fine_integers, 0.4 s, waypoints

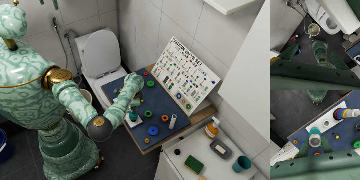R 222 -513 157, 0 0 -100, 77 64 0, 39. L 478 246 392, 0 0 -100, 0 -100 0, 110. Base. Camera -319 -826 1115, 53 30 -79, 50 -87 1
22219,-51280,15673,-13289,-28448,-63,3898,47754,24585,39190,31401,12,46,11000,0,0,0

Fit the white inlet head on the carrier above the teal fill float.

22290,-51326,14726,-13304,-28437,-63,3313,47780,24598,39183,31399,13,45,11000,6,4,5
